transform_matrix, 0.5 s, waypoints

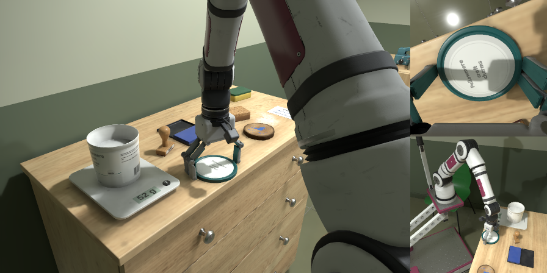R 401 -504 2, -1 0 -100, 90 43 -1, 120. Camera 458 142 430, -5 -89 -46, -100 5 1
matrix: -0.430 0.903 -0.007 0.401 0.903 0.430 -0.002 -0.504 0.001 -0.007 -1.000 0.002; gripper: 0.120

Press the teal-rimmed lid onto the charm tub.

matrix: -0.430 0.903 -0.007 0.401 0.903 0.430 -0.002 -0.505 0.001 -0.007 -1.000 0.002; gripper: 0.096
